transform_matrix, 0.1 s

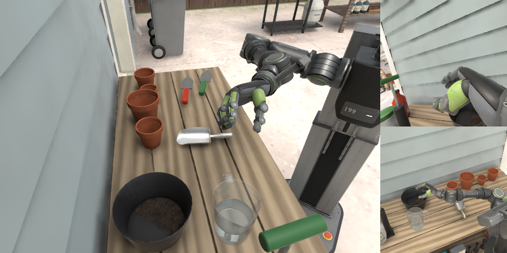R 594 -227 1224, 79 44 -42, 58 -76 30, 44, tips 16 20 113, 25 80 114, 6 80 114, -11 81 111, -27 78 98. Camera 986 -88 1558, -62 -44 -65, -57 82 -2
matrix: 0.183 0.581 0.793 0.594 0.484 -0.755 0.442 -0.227 0.856 0.303 -0.419 1.224; gripper: 0.044; thumb: 0.016 0.020 0.113; index: 0.025 0.080 0.114; middle: 0.006 0.080 0.114; ring: -0.011 0.081 0.111; little: -0.027 0.078 0.098

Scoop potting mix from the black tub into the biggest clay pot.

matrix: 0.128 0.607 0.784 0.623 0.601 -0.677 0.426 -0.232 0.789 0.416 -0.451 1.199; gripper: 0.038; thumb: 0.016 0.021 0.113; index: 0.025 0.082 0.114; middle: 0.006 0.080 0.113; little: -0.028 0.081 0.097
